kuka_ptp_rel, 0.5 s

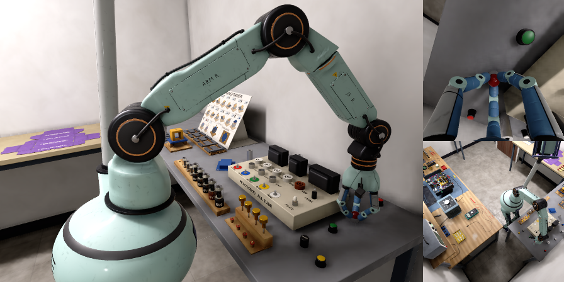R joints 18 47 87 3 39 -114, 522 -177 28, 0 -1 -100, -7 100 -1, 15, tips 0 -15 146, 14 7 146, -14 8 147. Torso joints 284. Base. Camera -104 -574 493, 39 86 -33, 90 -43 -5

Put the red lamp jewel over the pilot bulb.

PTP_REL {A1 0.10, A2 -3.83, A3 1.56, A4 -0.11, A5 2.26, A6 -0.95}
GRIP(0.4)
SET_thumb({thumb_x 0.0, thumb_y 6.9, thumb_z -3.3})
SET_index({index_x -8.2, index_y -4.8, index_z -5.4})
SET_middle({middle_x 8.4, middle_y -4.6, middle_z -5.6})
